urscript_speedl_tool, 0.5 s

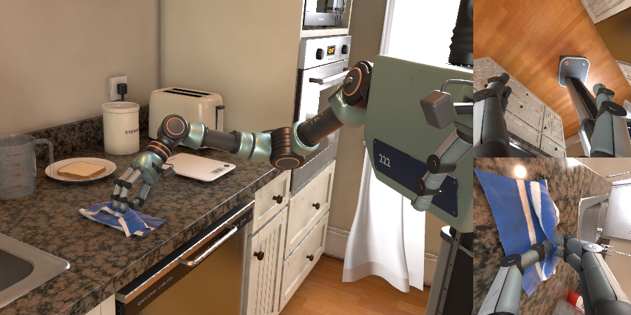R -247 455 963, -41 63 -66, -33 -78 -53, 0, tips 0 -7 143, 12 6 145, -12 6 145. L 231 183 371, 0 100 0, -28 0 96, 126, tips 0 75 145, 12 -74 147, -12 -74 147. Camera 1404, 2 32 95, 100 -5 0

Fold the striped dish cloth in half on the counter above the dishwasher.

speedl(in_tool([-0.001, -0.017, 0.003, 0.05, -0.01, 0.01]), a=5) # right
rq_move(255) # right
set_thumb([0.000, -0.010, 0.003]) # right
set_index([0.000, 0.008, 0.003]) # right
set_middle([0.000, 0.008, 0.003]) # right
speedl(in_tool([0.000, 0.000, 0.000, 0.00, 0.00, 0.00]), a=5) # left
rq_move(0) # left
set_thumb([0.000, 0.000, 0.000]) # left
set_index([0.000, 0.000, 0.000]) # left
set_middle([0.000, 0.000, 0.000]) # left
